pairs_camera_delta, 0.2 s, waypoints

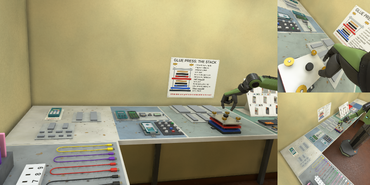R 556 96 1305, -9 97 24, -68 -24 69, 21, tips 15 22 124, 15 72 125, 6 44 74, -10 40 66. Base. Camera 478, 7 -97 -23

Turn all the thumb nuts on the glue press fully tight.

position x=-20 y=+7 z=-36 rotation rx=+0.6 ry=-7.8 rz=-1.8 thumb thumb_x=+0 thumb_y=+0 thumb_z=+0 index index_x=-1 index_y=+0 index_z=+0 middle middle_x=+0 middle_y=-1 middle_z=+0 ring ring_x=+0 ring_y=+0 ring_z=+0 | base forward=+0 left=+0 turn_left=+0.0
